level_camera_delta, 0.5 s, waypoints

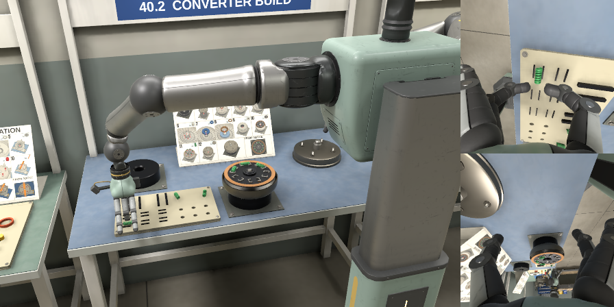R 370 646 1351, -33 94 -10, 22 -2 -98, 119, tips 0 -69 145, 23 103 129, 0 67 147, -23 103 129. L -354 791 1079, 2 100 -8, -24 8 97, 20, tips 0 20 129, 23 -100 131, 0 -18 131, -23 -102 130. Base. Camera 827, -1 47 88, 100 2 0

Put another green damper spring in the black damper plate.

R500501501500500500499t500500500i500500500m500500500r500500499 L500530498500500500501t500500500i500497497m500500500r500500500 B500500500
